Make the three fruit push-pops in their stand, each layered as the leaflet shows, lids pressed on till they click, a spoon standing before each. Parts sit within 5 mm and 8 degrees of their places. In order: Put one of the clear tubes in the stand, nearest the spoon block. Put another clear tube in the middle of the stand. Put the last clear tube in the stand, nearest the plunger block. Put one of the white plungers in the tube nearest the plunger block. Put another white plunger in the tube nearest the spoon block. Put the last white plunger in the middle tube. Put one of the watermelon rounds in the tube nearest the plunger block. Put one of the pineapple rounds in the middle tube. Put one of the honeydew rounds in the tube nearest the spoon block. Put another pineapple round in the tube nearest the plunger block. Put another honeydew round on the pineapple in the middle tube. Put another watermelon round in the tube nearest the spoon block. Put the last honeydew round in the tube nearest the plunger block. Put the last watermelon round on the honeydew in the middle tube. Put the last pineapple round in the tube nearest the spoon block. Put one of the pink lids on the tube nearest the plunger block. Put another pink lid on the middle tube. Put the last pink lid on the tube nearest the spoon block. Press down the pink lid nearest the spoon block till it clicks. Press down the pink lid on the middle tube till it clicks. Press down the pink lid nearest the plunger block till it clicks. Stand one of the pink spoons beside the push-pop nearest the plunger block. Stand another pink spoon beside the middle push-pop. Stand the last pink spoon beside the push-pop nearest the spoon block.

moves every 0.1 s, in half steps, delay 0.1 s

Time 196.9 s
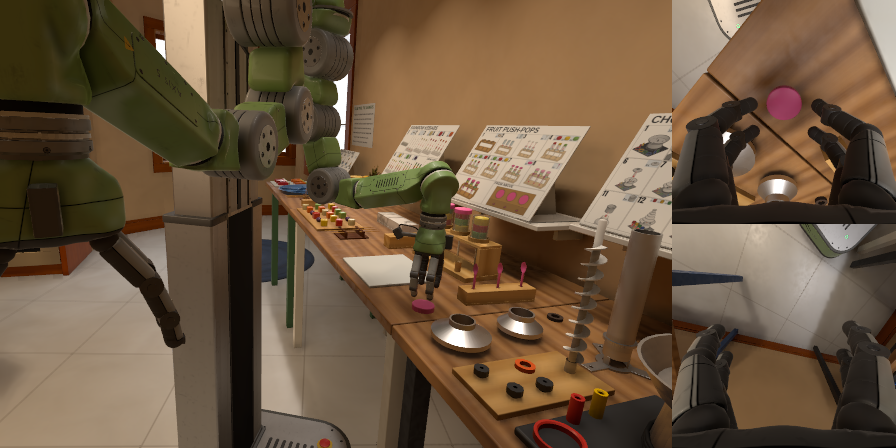C515 R448546318500600500583500555126t518426647i518574647m482574647r482426647e465509389 L558591463500600500543499590060t519538647i518462647m482462647r482538647e497539509

hold
hold
hold
L499518502
L500536503499500502500
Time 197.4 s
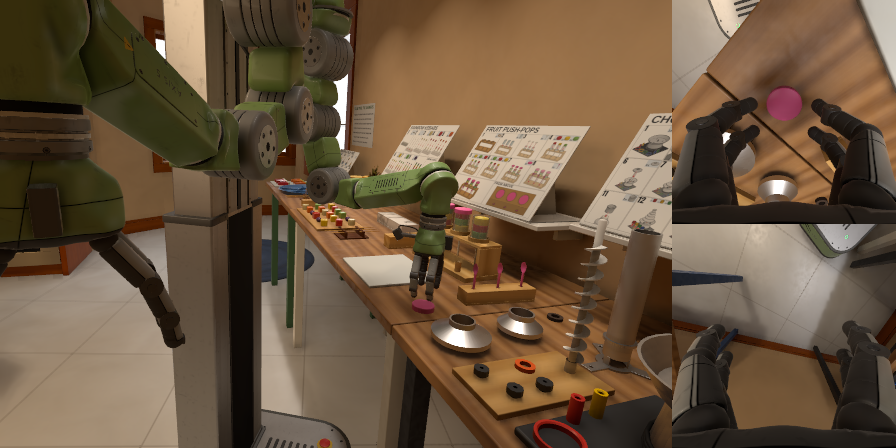C515 R448546318500600500583500555126t518426647i518574647m482574647r482426647e465509389 L558591463501600500543500590060t519538647i518462647m482462647r482538647e497539509

L500542503
L500536503t500498500i500502500m500502500r500497500
L499528502t500495499i500506499m500506499r500494499
L499516502t500498500i500502500m500502500r500498500
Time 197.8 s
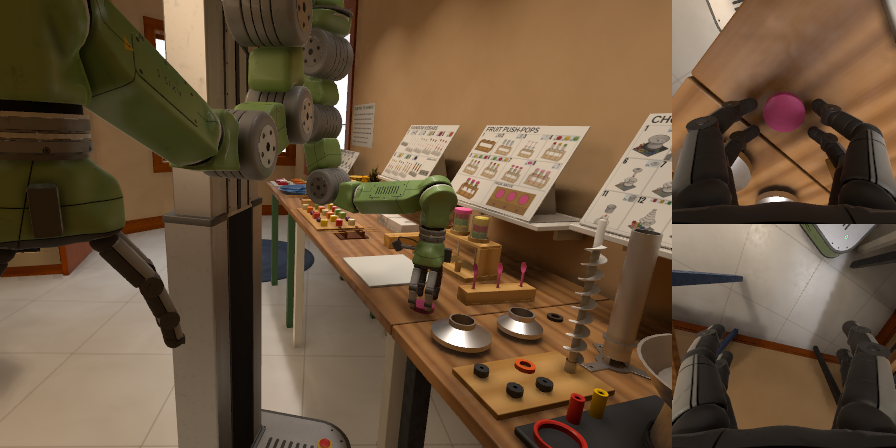C515 R448546318500600500583500555126t518426647i518574647m482574647r482426647e465509389 L558599463499600500543500590059t519538647i518463647m482462647r482538647e497540509

L499506502
hold
Lt500497500i500503500m500503500r500498500
Lt500491500i500509500m500509500r500492500
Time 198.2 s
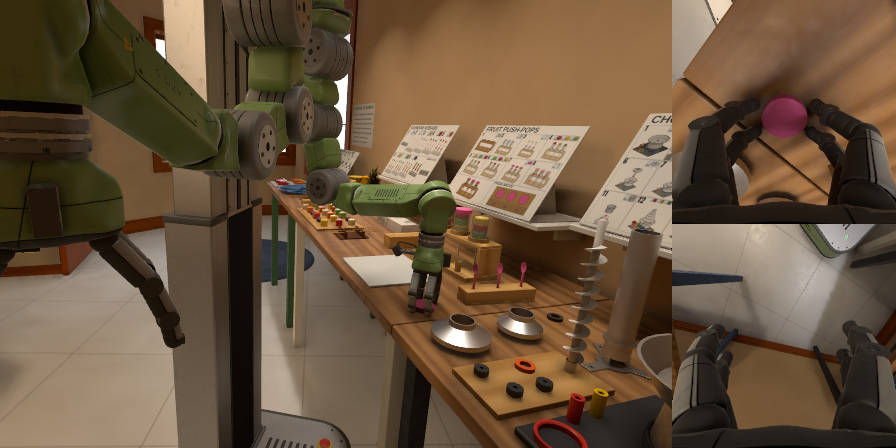C515 R448546318500600500583500555126t518426647i518574647m482574647r482426647e465509389 L558602463500600500543500590054t519535647i518465647m482465647r482535646e496540509

Lt500488500i500512500m500512500r500488500
Lt500488500i500512500m500512500r500488500
Lt500499500i500501500m500501500r500493500
Lt500492497i500513496m500513496r500489497
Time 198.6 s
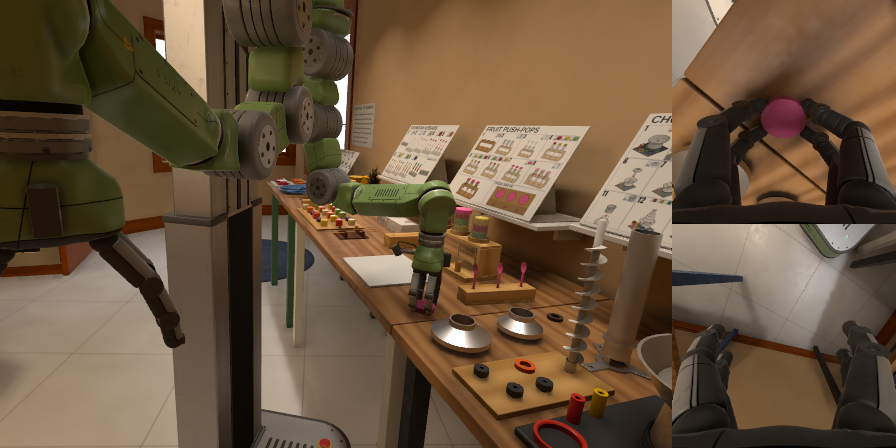C515 R448546318500600500583500555126t518426647i518574647m482574647r482426647e465509389 L558601463500600500543500590038t519526648i518473647m482472647r482527647e496540509

Lt500483493i500526490m500526490r500477491
Lt500476490i500534485m500534485r500469486
Lm500533486
L499500502t499478492
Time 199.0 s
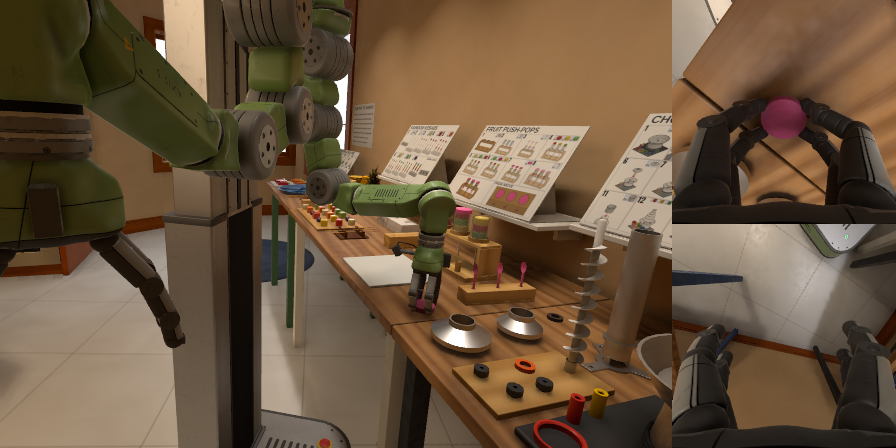C515 R448546318500600500583500555126t518426647i518574647m482574647r482426647e465509389 L558602463500600500543500590034t520524646i518474646m482474646r482525646e496540509

Li500532487
Lm500532487
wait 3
L500500503
hold
L500500503
hold
hold
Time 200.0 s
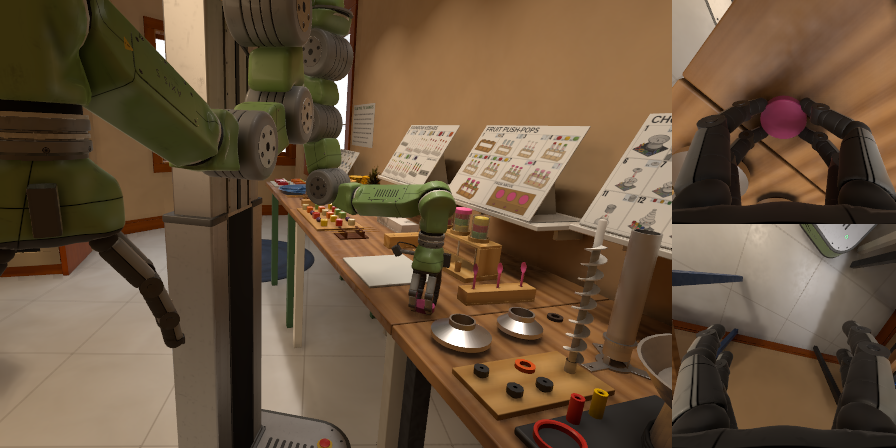C515 R448546318500600500583500555126t518426647i518574647m482574647r482426647e465509389 L558602463500600500543500590034t520524646i518474646m482474646r482525646e496540509

L505476504
L510448506500500497500
L526428512501500496500
L542418519501500496500
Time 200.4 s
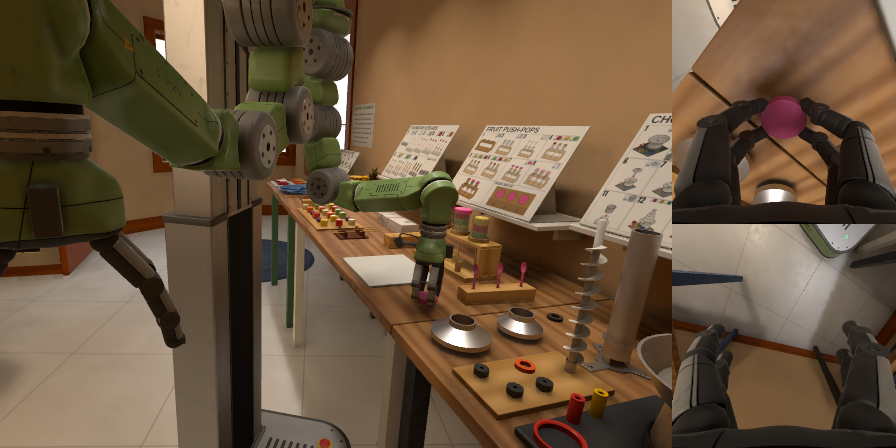C515 R448546318500600500583500555126t518426647i518574647m482574647r482426647e465509389 L560595464501600500543500590034t520524646i518474646m482474646r482525646e497539509

L557416526501500496500
L566424534502500494500
L572430542501500493500
L571434546501500493500
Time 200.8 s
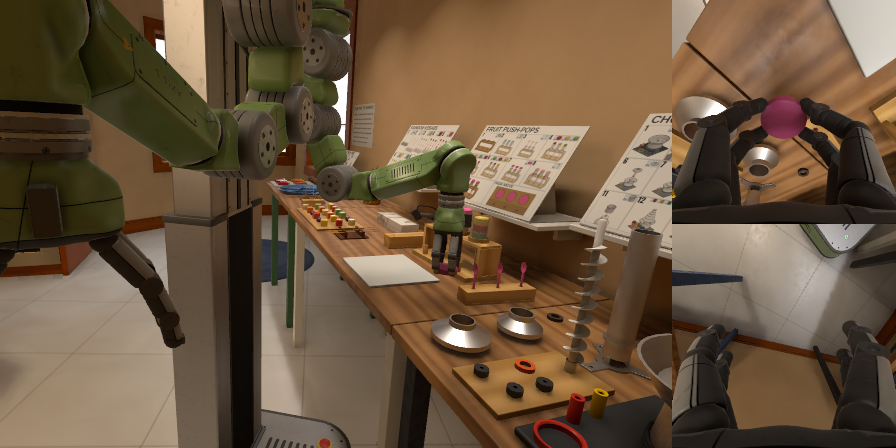C515 R448546318500600500583500555126t518426647i518574647m482574647r482426647e465509389 L572577470505600500543498590034t520524646i518474646m482474646r482525646e503537506

L571438552502500491500t498479492i501532487m501532487r501471488
L567440557502500491500i501532487m501532487r501471488
L566444561502500491500i501532487m501532487r501471488
L565446565502500489500i501532487m501532487r501471488
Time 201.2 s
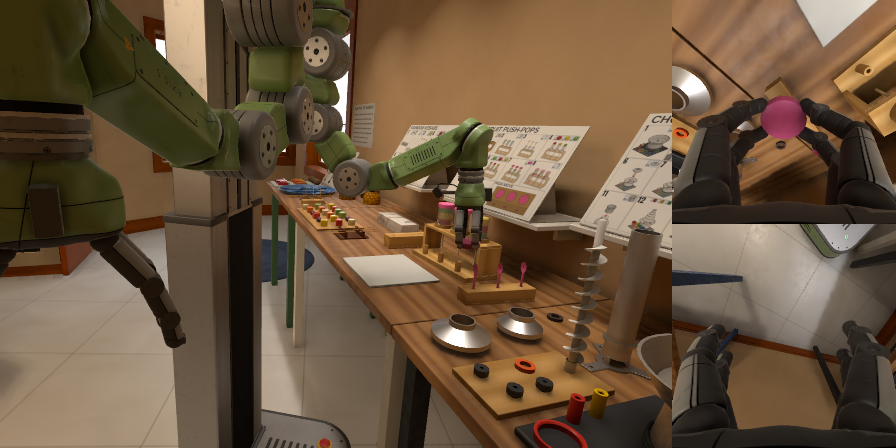C515 R448546318500600500583500555126t518426647i518574647m482574647r482426647e465509389 L588564481511599500543495590034t519524646i518474646m482474646r482525646e513532505

L561448570502500489500i501532487m501532487r501471488
L557450574502500491500i501532487m501532487r501471488
L552452580502500491500i501532487m501532487r501471488
L548456585502500491500i501532487m501532487r501471488
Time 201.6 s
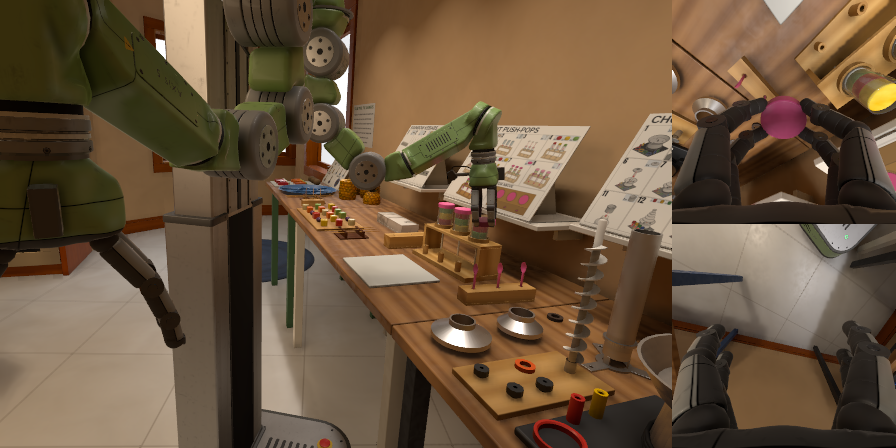C515 R448546318500600500583500555126t518426647i518574647m482574647r482426647e465509389 L602553496518598501542491590034t519524646i518474646m482474646r482525646e522527507

L539464592502500491500i501532487m501532487r501471488
L530470596502500491500i501532487m501532487r501471488
L515490593501500493500i501532487m501532487r501471488
L503510585501498493500i501532487m501532487r501471488
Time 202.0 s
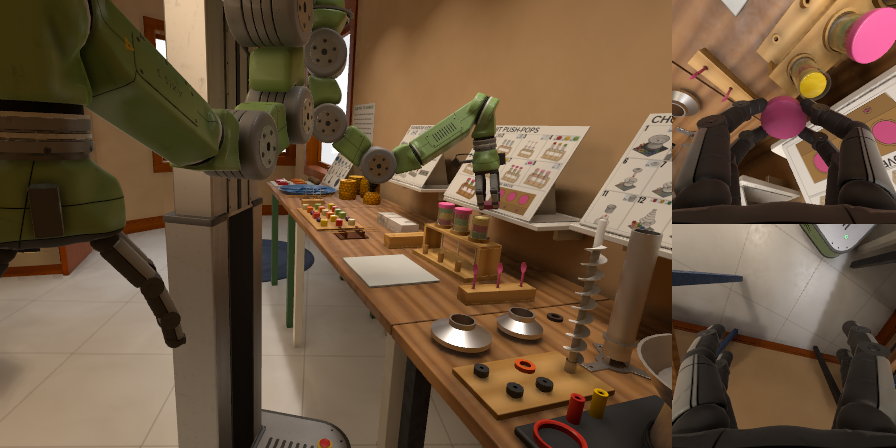C515 R448546318500600500583500555126t518426647i518574647m482574647r482426647e465509389 L610546516523597502542488590034t519524646i518474646m482474646r482525646e529524513

L495522557i502532487m502532487r502471488
L493526529i502532487m502532487r502471488
L494522510501500498500i502532487m502532487r502471488
L496514505i502532487m502532487r502471488
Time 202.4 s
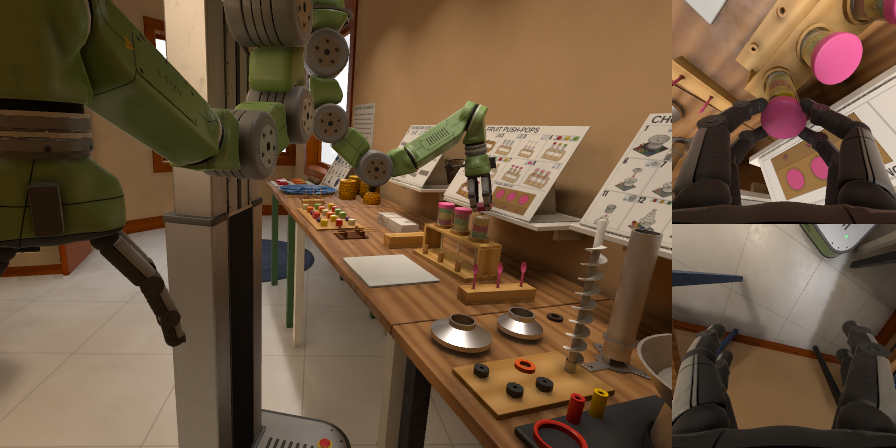C515 R448546318500600500583500555126t518426647i518574647m482574647r482426647e465509389 L610551527526597502541487590034t519524646i518474646m482474646r482525646e527526518

L497506500501500498500i502532487m502532487r502471488
Li502532487m502532487r502471488
Li502532487m502532487r502471488
Li502532487m502532487r502471488
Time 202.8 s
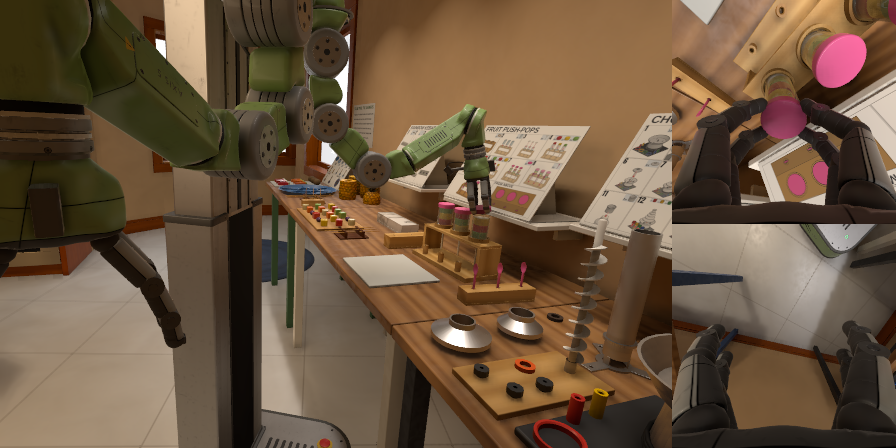C515 R448546318500600500583500555126t518426647i518574647m482574647r482426647e465509389 L610552527526596503541486590034t519524646i518474646m482474646r482525646e525527518

Li502532487m502532487r502471488
Li502532487m502532487r502471488
L499500502i502532487m502532487r502471488
L497508503i502532487m502532487r502471488
L497516503i502532487m502532487r502471488
L499516502i502532487m502532487r502471488
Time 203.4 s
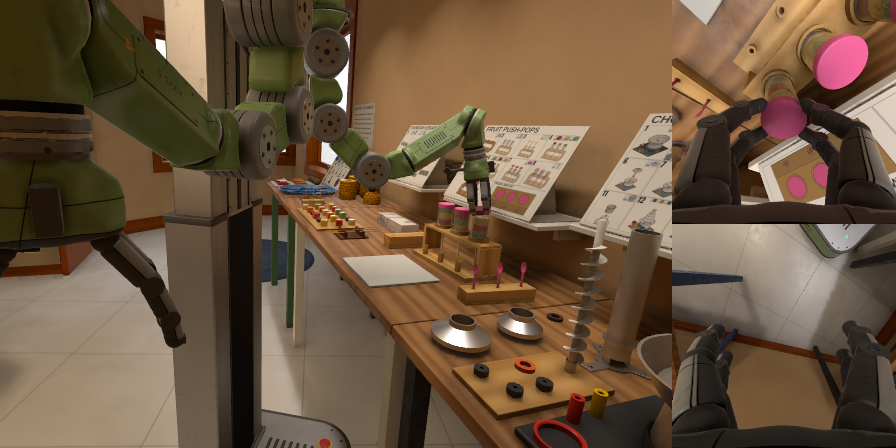C515 R449546318500600500583500555126t518426647i518574647m482574647r482426647e465509389 L610554527526596503541486590034t519524646i518474646m482474646r482525646e525528518

L499510502i502532487m502532487r502471488
L502504501i502532487m502532487r502471488
L503500503i502532487m502532487r502471488
L506500502i502532487m502532487r502471488
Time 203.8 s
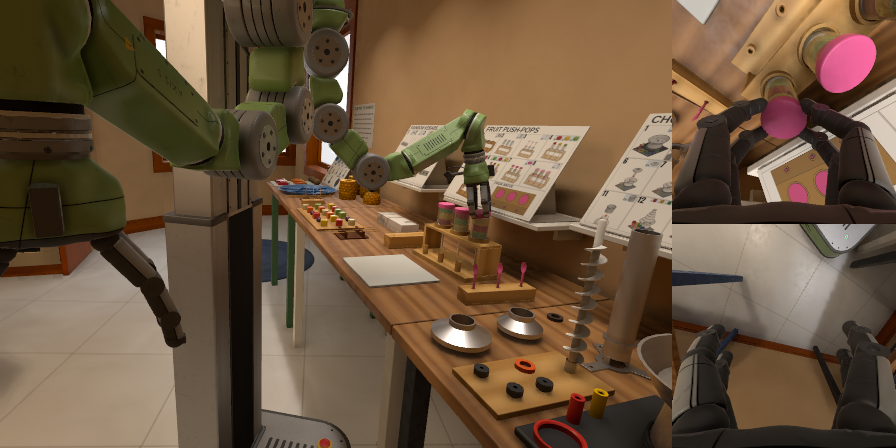C515 R448546318500600500583500555126t518426647i518574647m482574647r482426647e465509389 L610556527526596503541486590034t519524646i518474646m482474646r482525646e525529518

L506500502499500502500i502532487m502532487r502471488
L506502502498500514500i502532487m502532487r502471488
L506504502496500529500i502532487m502532487r502471488
L506506502497500534500i502532487m502532487r502471488
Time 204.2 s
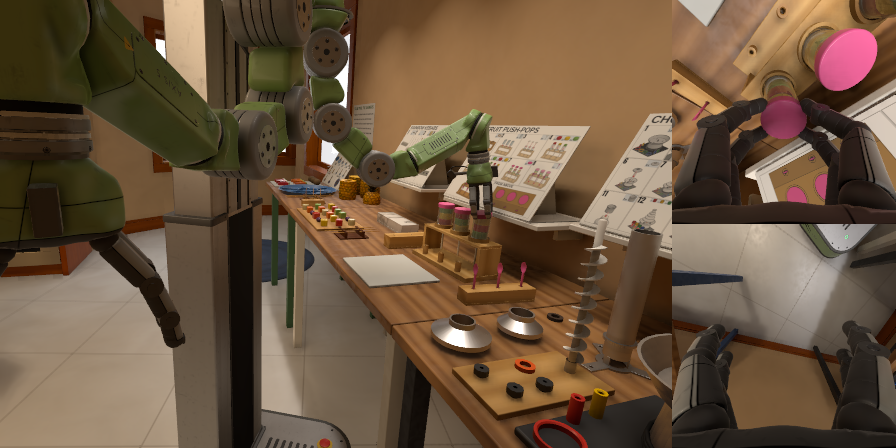C515 R448546318500600500583500555126t518426647i518574647m482574647r482426647e465509389 L612556527519598502542490590034t519524646i518474646m482474646r482525646e528527518

L506506502496500531500i502532487m502532487r502471488
L502504501497500519500i502532487m502532487r502471488
L497500503499500507500i502532487m502532487r502471488
Li502532487m502532487r502471488
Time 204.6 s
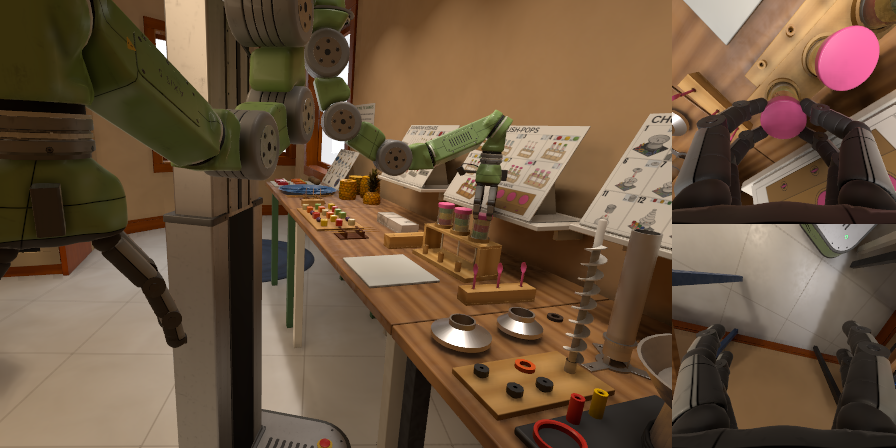C515 R449546318500600500583500555126t518426647i518574647m482574647r482426647e465509389 L612558527500600500543500590034t519524646i518474646m482474646r482525646e539519519

Li502532487m502532487r502471488
Li502532487m502532487r502471488
Li502532487m502532487r502471488
L499500502i502532487m502532487r502471488
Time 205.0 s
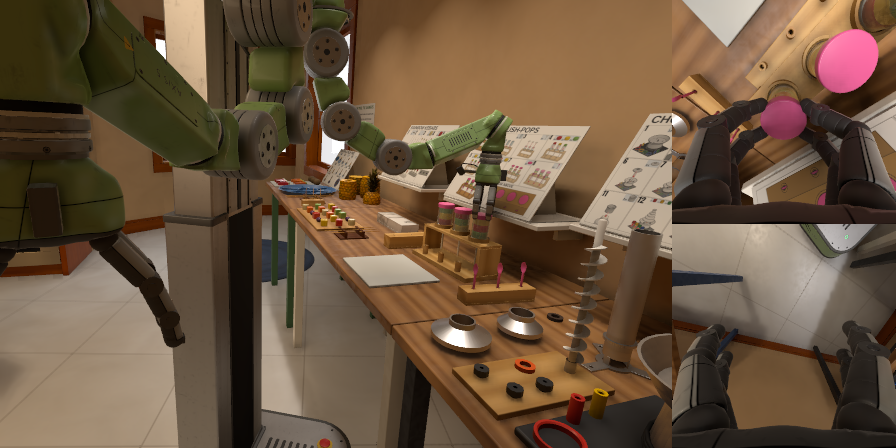C515 R448546318500600500583500555126t518426647i518574647m482574647r482426647e465509389 L612558527500600500543500590034t519524646i518474646m482474646r482525646e539518519

L499502502i502532487m502532487r502471488
L497504500t499484495i502525491m502525491r502477492
Lt500495499i501509498m501509498r501492498
Lt500501500i500499500m500499500r500501500
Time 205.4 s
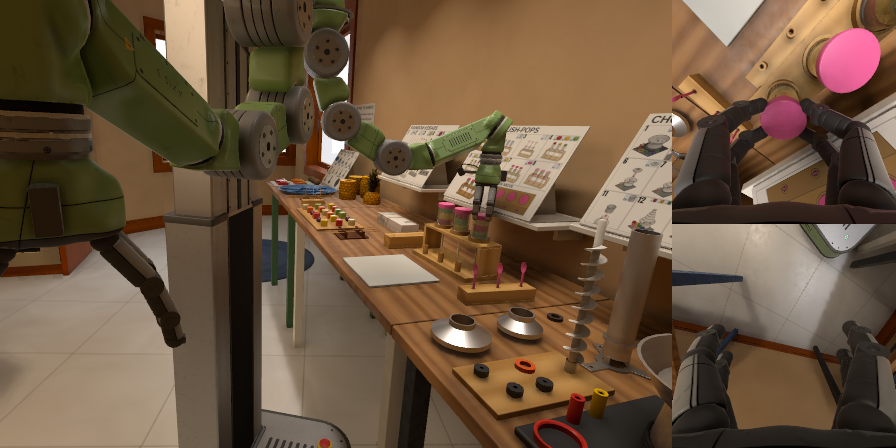C515 R448546318500600500583500555126t518426647i518574647m482574647r482426647e465509389 L612558527500600500543500590034t519525646i518474646m482474646r482525646e539518519

Lt500501500i500499500m500499500
Lt500501500i500499500m500499500r500501500
Lt500502500i500499500m500498500r500501500
Lt500506500i500495500m500495500r500505500
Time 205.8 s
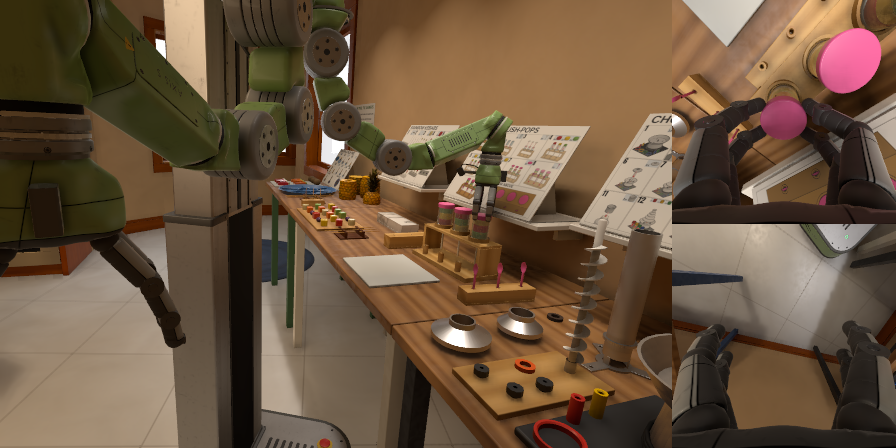C515 R448546318500600500583500555126t518426647i518574647m482574647r482426647e465509389 L612558527500600500543500590040t519527646i518471646m482472646r482528646e539519519

Lt499509500i500492500m500491500r500508500
Lt499507500m500494500
Lt499503500i500497500m500497500
hold
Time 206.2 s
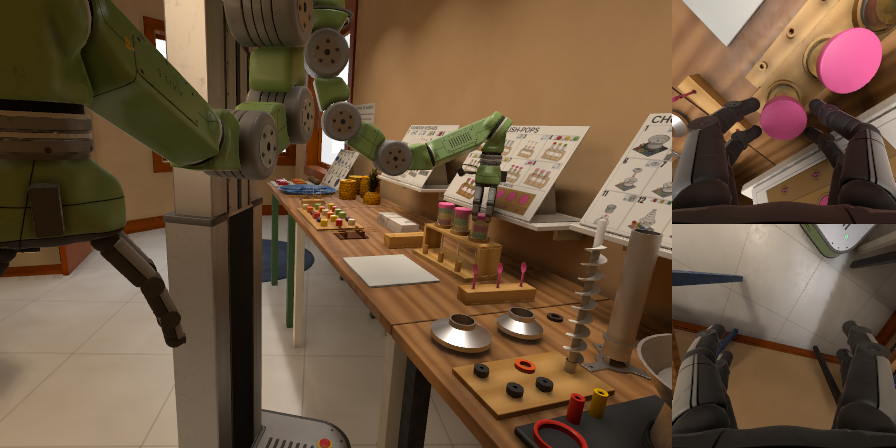C515 R448546318500600500583500555126t518426647i518574647m482574647r482426647e465509389 L612558527500600500543500590055t518536646i518464646m482464646r482535646e539519519

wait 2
L499486502
L499472502
L497472500
L497480500
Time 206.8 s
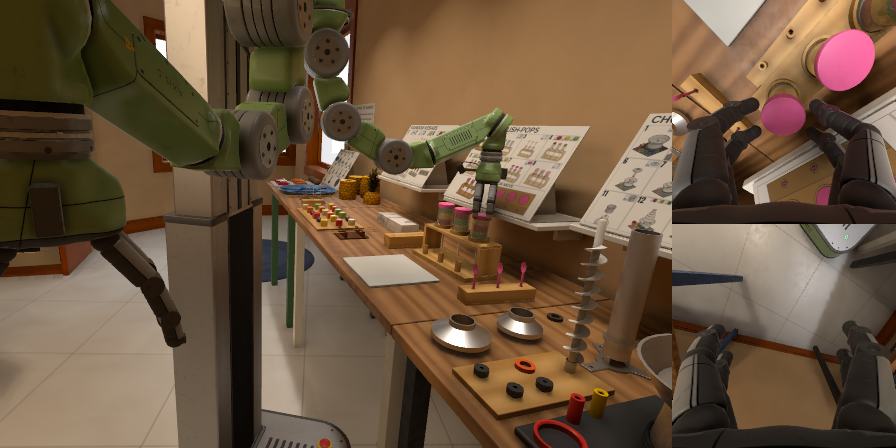C515 R449546318500600500583500555126t518426647i518574647m482574647r482426647e465509389 L612555527500600500543500590055t518536646i518464646m482464646r482535646e539517519

hold
L499496502
hold
Lt500495500i500505500m500505500r500495500
Lt500489500i500511500m500511500r500489500
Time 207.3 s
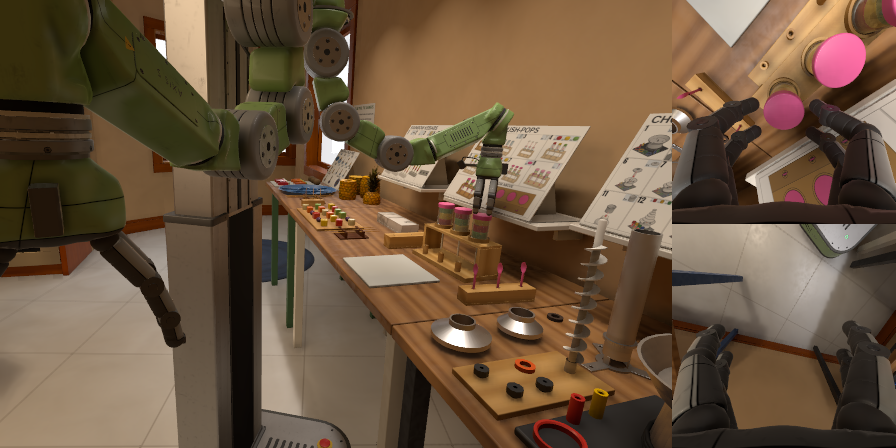C515 R448546318500600500583500555126t518426647i518574647m482574647r482426647e465509389 L612553527500600500543500590055t518536646i518464646m482464646r482535646e540516519

Lt500488500i500512500m500512500r500489500
Lt500488500i500512500m500512500r500489500
Lt500488500i500512500m500511500r500489500
Lt500495500i500506500m500510500r500490500
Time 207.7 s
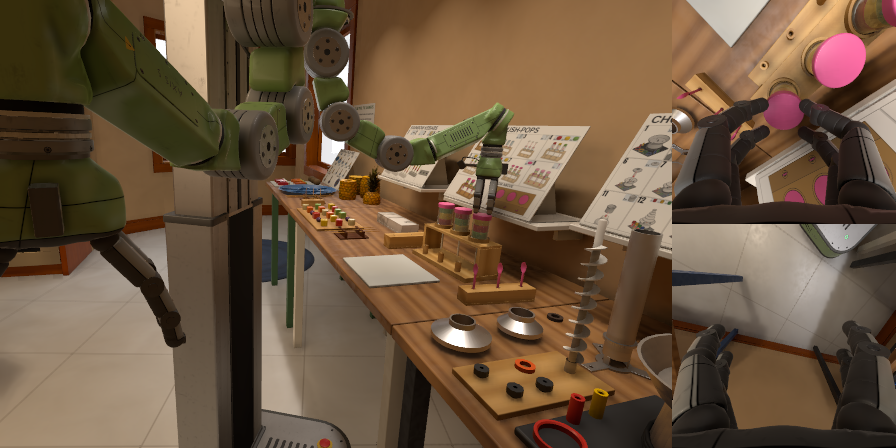C515 R448546318500600500583500555126t518426647i518574647m482574647r482426647e465509389 L612553527500600500543500590030t518522647i518476646m482476646r482524646e540516519

Lt500496500i500505500m500505500r500496500
Lt500499500i500501500m500501500
Lt500493498i500509497m500507497r500493497
Lt500499500i500502500m500501500r500498500
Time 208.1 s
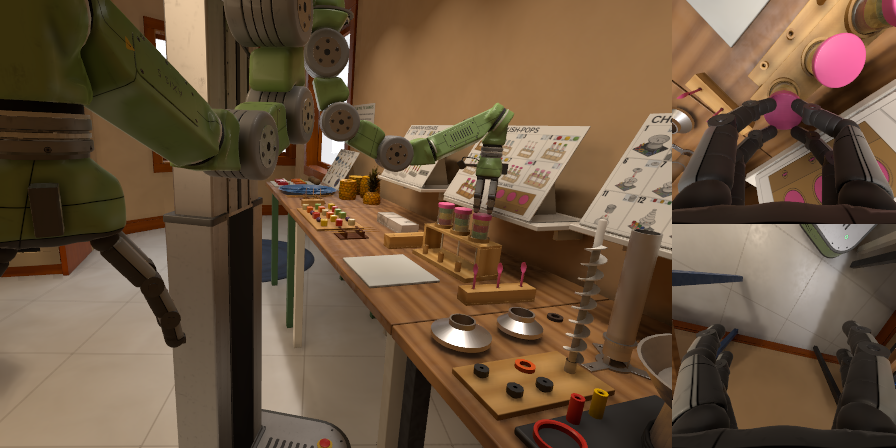C515 R448546318500600500583500555126t518426647i518574647m482574647r482426647e465509389 L612553527500600500543500590015t518515646i518484646m482485646r482516646e540516519

L499504502t500497499i500505499m500505499r500496499
L499510502t500493497i500510496m500511496r500490496
L497514503t500502501i500498501m500498501r500501501
L497514503t500504502i500495502m500495502
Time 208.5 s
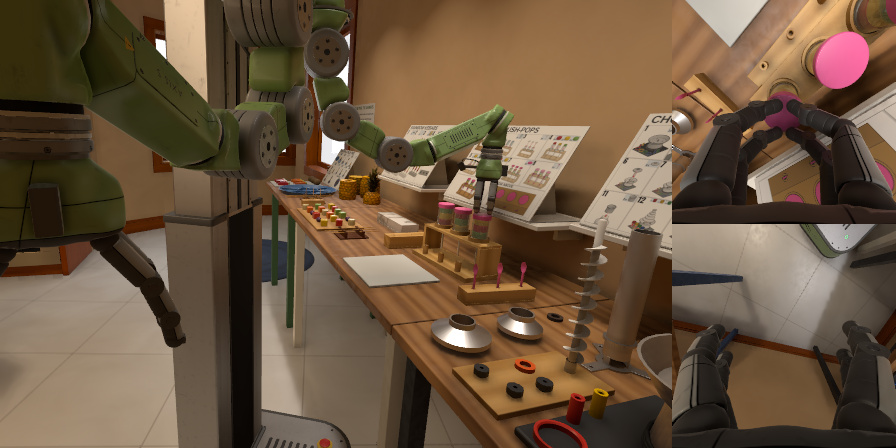C515 R448546318500600500583500555126t518426647i518574647m482574647r482426647e465509389 L612555527500600500543500590000t518508644i518493644m482493644r482508643e540516519

L497514500
L497520500t500507502i500494502m500494502r500505502
L496524502t500508503i500493503m500493503
L496528502t500508503i500492503m500492503r500506503
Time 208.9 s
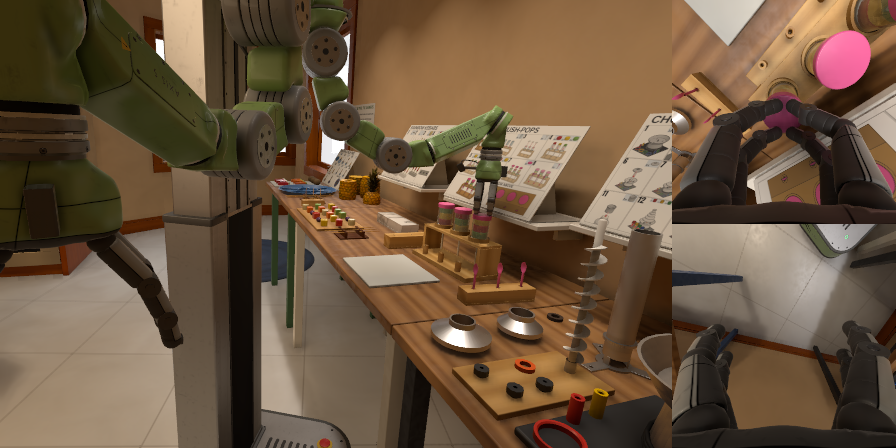C515 R448546318500600500583500555126t518426647i518574647m482574647r482426647e465509389 L612555527501600500543499590003t518510644i518491644m482491644r482511645e540517519

L496528502t500509504i500491504m500491504r500507503
Li500490504m500490504
L497528503t500510504i500489504r500508503
Lt500511505i500488505m500489505r500509504
Lt500512505i500487505m500488505r500510504
L496516502t500516505i500484505m500484504r500513504
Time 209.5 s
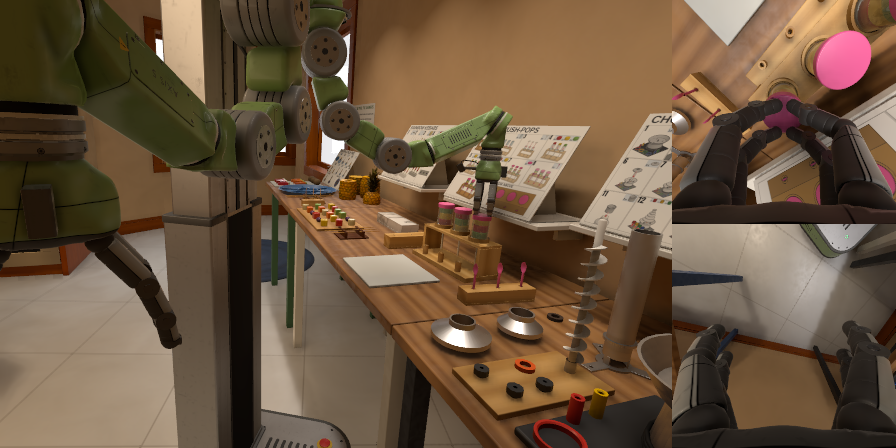C515 R448546318501600500583499555126t518426647i518574647m482574647r482426647e465509389 L612555527501600500543499590003t518510645i518490645m482490645r482511645e540518519

L497496503t500517505i500483505m500483504r500513504
L491482519t500515503i500485504m500485503r500511503
L482478545t500503500m500495501r500505501
L470482567t500490497i500508497m500507497r500493497
